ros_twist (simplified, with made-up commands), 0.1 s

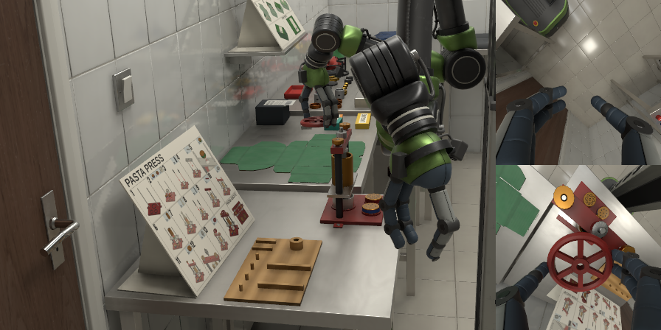R 347 -200 1039, -5 7 -100, -69 72 9, 87, tips 0 -50 145, 12 54 146, -12 54 146. L 61 677 1109, 0 0 -100, -70 72 0, 36, tips 0 27 145, 12 -26 146, -12 -26 147. Base. Camera 37 1556 1522, 26 -91 -32, -96 -26 -7

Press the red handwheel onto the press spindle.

right_twist: {linear: {x: -0.155, y: -0.006, z: -0.014}, angular: {x: -0.19, y: -0.11, z: -0.11}}
right_gripper: {position: 0.072}
right_thumb: {thumb_x: 0.000, thumb_y: 0.000, thumb_z: 0.000}
right_index: {index_x: 0.000, index_y: 0.000, index_z: 0.000}
right_middle: {middle_x: 0.000, middle_y: 0.000, middle_z: 0.000}
left_twist: {linear: {x: 0.000, y: 0.000, z: 0.000}, angular: {x: 0.00, y: 0.00, z: 0.00}}
left_gripper: {position: 0.037}
left_thumb: {thumb_x: 0.000, thumb_y: 0.000, thumb_z: 0.000}
left_index: {index_x: 0.000, index_y: 0.000, index_z: 0.000}
left_middle: {middle_x: 0.000, middle_y: 0.000, middle_z: 0.000}
cmd_vel: {linear: {x: 0.000, y: 0.000}, angular: {z: 0.00}}
